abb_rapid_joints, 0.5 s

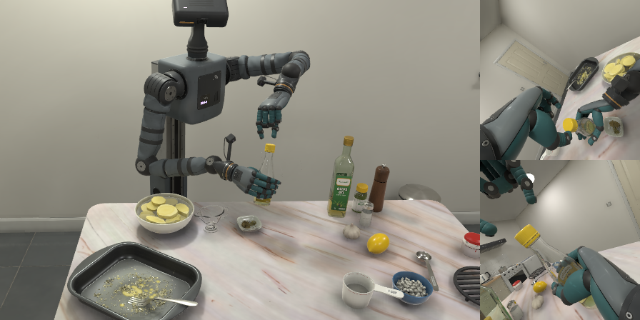R joints -6 15 -14 117 -34 -24 110, 508 -120 169, 77 58 -26, 64 -69 33, 13, tips 15 31 122, 20 62 124, 5 55 122, -13 61 120, -28 74 109. L joints 105 23 -91 92 113 -42 -29, 454 -107 314, 25 -25 -94, 1 97 -26, 33, tips 15 -13 124, 15 -80 125, 6 -43 74, -10 -40 66, -22 -39 59. Torso joints 841. Camera 1194 -1231 889, -54 72 -45, 78 62 6
T_ROB_R: MoveAbsJ [-6.0,14.8,-14.4,116.8,-33.9,-24.0,109.7], vmax, fine, tool0;
T_ROB_R: g_MoveTo 13.1;
T_ROB_R: Set_thumb [15.5,30.7,122.4];
T_ROB_R: Set_index [20.3,62.2,124.1];
T_ROB_R: Set_middle [4.7,55.5,121.8];
T_ROB_R: Set_ring [-12.6,60.8,119.6];
T_ROB_R: Set_little [-27.8,73.8,108.8];
T_ROB_L: MoveAbsJ [105.3,23.4,-90.7,91.6,113.2,-41.9,-29.1], vmax, fine, tool0;
T_ROB_L: g_MoveTo 33.5;
T_ROB_L: Set_thumb [15.0,-13.4,123.9];
T_ROB_L: Set_index [15.2,-80.4,125.3];
T_ROB_L: Set_middle [6.0,-43.3,74.0];
T_ROB_L: Set_ring [-9.8,-40.2,66.4];
T_ROB_L: Set_little [-21.5,-38.8,59.4];
Set_torso [840.7];

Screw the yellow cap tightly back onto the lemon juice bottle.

T_ROB_R: MoveAbsJ [-5.9,15.0,-14.6,117.0,-33.7,-24.4,109.5], vmax, fine, tool0;
T_ROB_R: g_MoveTo 0.0;
T_ROB_R: Set_thumb [19.0,53.7,115.3];
T_ROB_R: Set_index [20.1,51.2,121.4];
T_ROB_R: Set_middle [4.7,55.7,121.9];
T_ROB_R: Set_ring [-12.4,59.2,118.9];
T_ROB_R: Set_little [-28.4,72.0,108.8];
T_ROB_L: g_MoveTo 33.6;
T_ROB_L: Set_thumb [15.2,-13.4,124.0];
T_ROB_L: Set_index [15.3,-80.6,125.3];
T_ROB_L: Set_middle [5.8,-43.4,73.6];
T_ROB_L: Set_ring [-9.8,-40.3,66.4];
T_ROB_L: Set_little [-21.3,-38.7,59.4];
